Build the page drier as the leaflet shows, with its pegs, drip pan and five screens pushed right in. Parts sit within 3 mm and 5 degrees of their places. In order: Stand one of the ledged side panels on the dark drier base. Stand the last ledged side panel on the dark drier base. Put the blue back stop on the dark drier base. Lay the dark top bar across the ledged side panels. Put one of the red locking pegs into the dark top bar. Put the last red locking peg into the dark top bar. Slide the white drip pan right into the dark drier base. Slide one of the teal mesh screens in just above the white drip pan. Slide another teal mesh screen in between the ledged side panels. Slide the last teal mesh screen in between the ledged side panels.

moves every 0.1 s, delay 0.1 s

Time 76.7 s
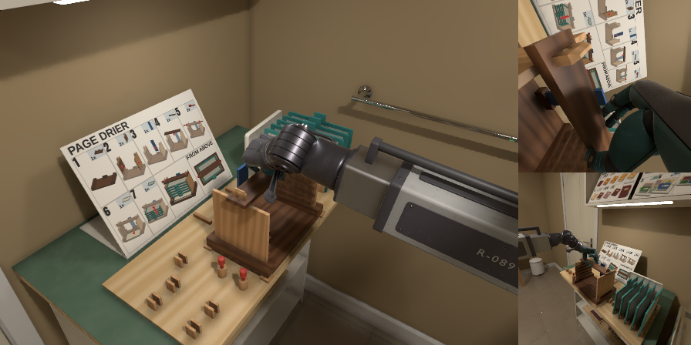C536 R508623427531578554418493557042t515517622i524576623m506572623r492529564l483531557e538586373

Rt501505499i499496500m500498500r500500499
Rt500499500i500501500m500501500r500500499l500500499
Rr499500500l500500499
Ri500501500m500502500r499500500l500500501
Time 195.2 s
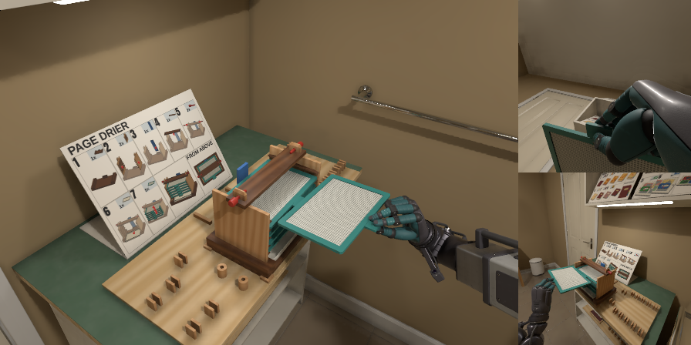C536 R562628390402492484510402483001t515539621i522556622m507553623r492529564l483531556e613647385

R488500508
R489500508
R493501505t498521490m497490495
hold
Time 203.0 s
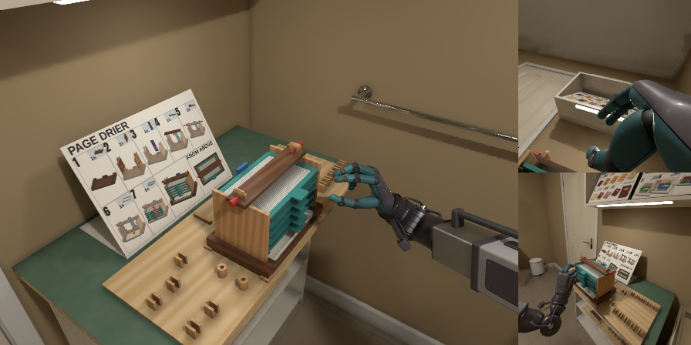C536 R542618409400500503500400500039t515521622i524576623m506575623r492531578l482532571e602639391

R445477529489535482500t500502500i500498500m500498500
R448480528488535481500t501509498i499494499m500494499r500500497l501500499
R452483525487533480500t500501500i500497500m500498500r500500501l501500501
R460488520487526480500i500499500r500500501
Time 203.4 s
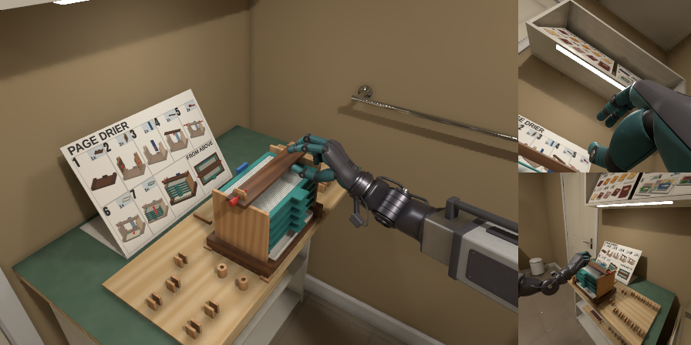C536 R518609424419532549477406524026t516529621i523570622m506569622r492531577l482532569e581615375

R468492516488519481500t500504499i500498500m500498500r500499499l501500500
R473494515489516482500t500499500i500501500m500500501r499500500l500500501
R470497516485512478500t500501500i500497500m500497500
R466502517480508472500t500501500i500499500m500499500l500500501
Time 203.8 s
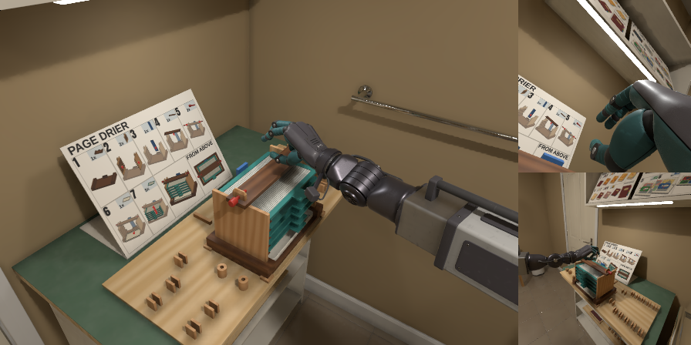C536 R506608431445561557461421548026t515528621i523570623m506569623r491531578l482532570e564599373

R468505519477503469500t500498501i500501500m500499500
R471508518475498469500t500500501i500499500m500499500l501501500
R475510514474493471500t500503500i500498500m500497500r500500499
R479511512474490472500t500499500i500501500m500499500
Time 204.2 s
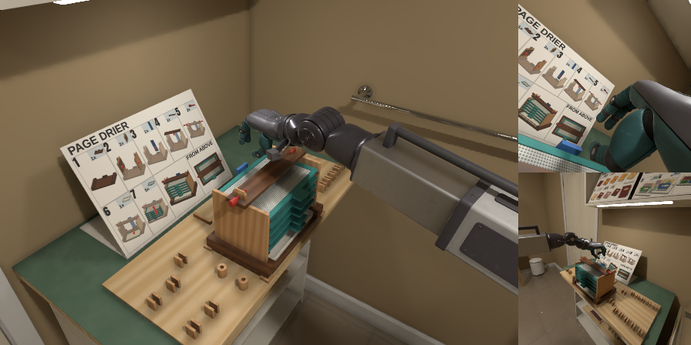C536 R495612437479593530435464567024t515528622i523568623m506567623r491531578l482532570e544579388

R485513510474488473500t499500500i500499500
R489515508474488475500
R494514505478489479500
R497512503483492484500
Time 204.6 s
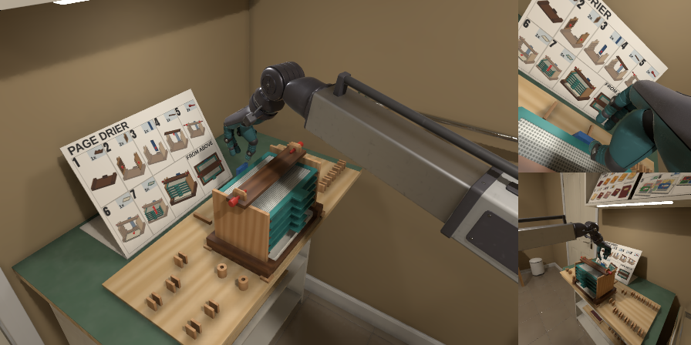C536 R491618438508600498421508561024t515528622i523568623m506567623r491531578l482532570e530571405

R500508501490495491500
hold
hold
R500500501
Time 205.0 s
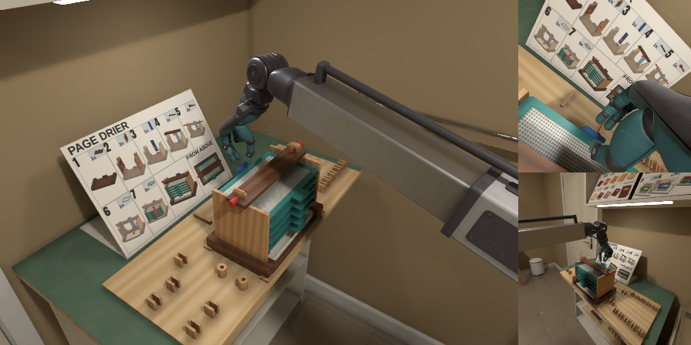C536 R491620438520597487419524554024t515528622i523567623m506567623r491531578l482532570e523569415

hold
R500505501
R501510501
R502513501
R502512501
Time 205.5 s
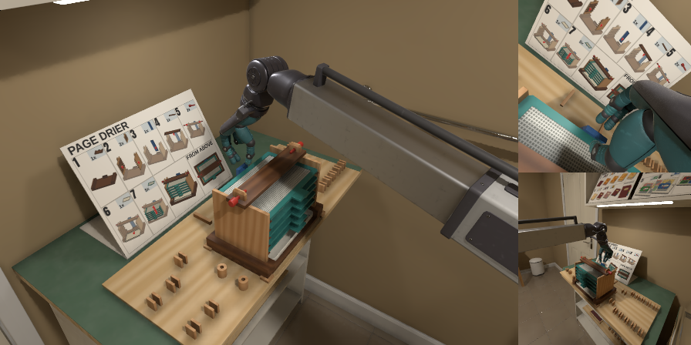C536 R491623438520597487419524554024t515528622i523567623m506567623r491531578l482532570e523572415

R503509500
R504504499
R504501498
R503499499
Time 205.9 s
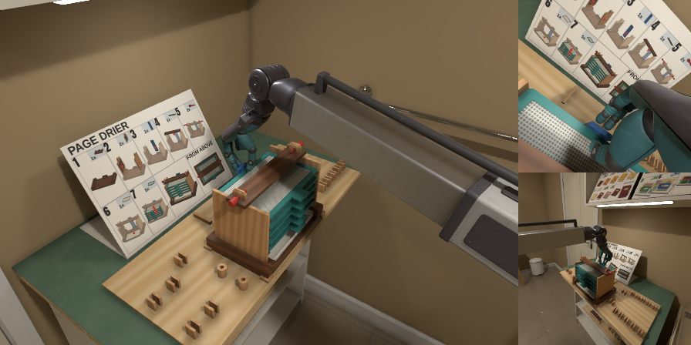C536 R493626438520597487419524554024t515528622i523567623m506567623r491531578l482532570e525574415

hold
R501500500
hold
hold
R500500500499500500500
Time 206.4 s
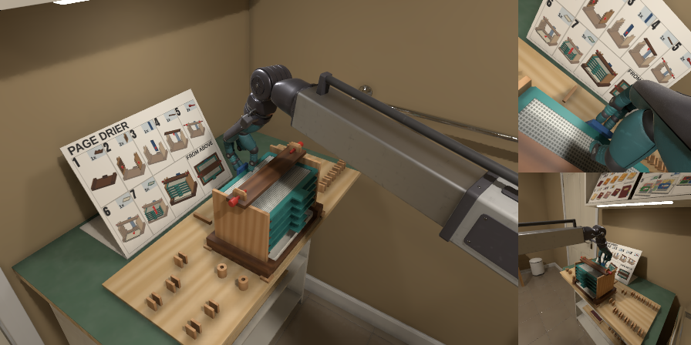C536 R493626438520597487419524554024t515528622i523567623m506567623r491531578l482532570e525574414

hold
R500499501
R498498503
R497493503
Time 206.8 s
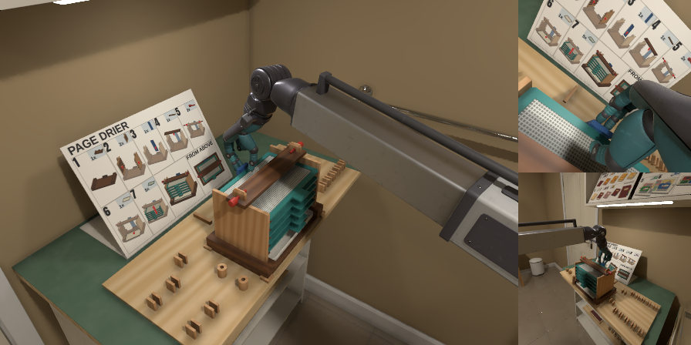C536 R493626438520597486419524554024t515528622i523567623m506567623r491531578l482532570e525574415

R498480502
R502468500t500496500i500503500m500504500
R508462498i500504500
R519465493i500503500
